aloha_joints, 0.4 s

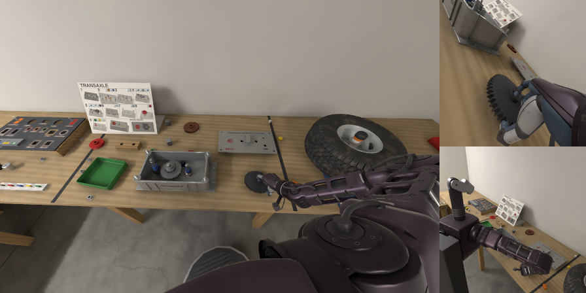R joints 40 82 -105 115 -41 -35 120, 333 -319 32, 18 2 -98, 97 14 18, 29, tips 17 11 93, 18 69 95, 5 38 53, -9 36 47, -18 35 42. Torso joints 805. Base. Head -20 50. Camera 124 -31 671, 60 -22 -77, -34 -94 0
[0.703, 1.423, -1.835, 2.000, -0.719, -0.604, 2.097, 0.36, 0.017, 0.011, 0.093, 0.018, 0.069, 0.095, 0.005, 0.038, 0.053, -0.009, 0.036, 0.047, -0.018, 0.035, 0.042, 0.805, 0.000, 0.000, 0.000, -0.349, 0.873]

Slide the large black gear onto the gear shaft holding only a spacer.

[0.828, 1.507, -1.757, 2.191, -0.394, -0.521, 1.694, 0.17, 0.021, 0.040, 0.083, 0.018, 0.041, 0.081, 0.005, 0.038, 0.052, -0.009, 0.036, 0.046, -0.018, 0.035, 0.042, 0.805, 0.000, 0.000, 0.000, -0.348, 0.873]
